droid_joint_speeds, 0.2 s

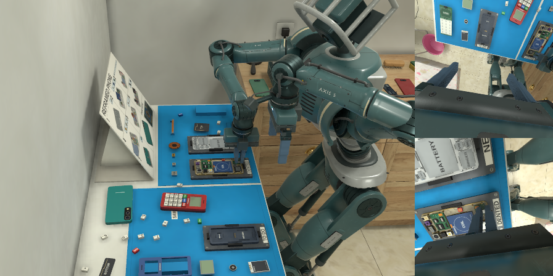R joints 83 14 -101 115 -101 86 11, 311 -11 28, 0 -8 -100, -100 0 0, 7. L joints 10 121 20 126 133 -94 40, 277 311 319, 0 0 -100, 0 -100 0, 110. Torso joints 353. Base. Camera 556 1292 1032, -8 -82 -57, -100 8 3

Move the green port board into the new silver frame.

[0.02, 0.00, 0.02, 0.01, 0.02, 0.01, 0.00, 0.94, 0.00, 0.00, 0.00, 0.00, 0.00, 0.00, 0.00, 0.00, 0.000, 0.000, 0.000, 0.00]
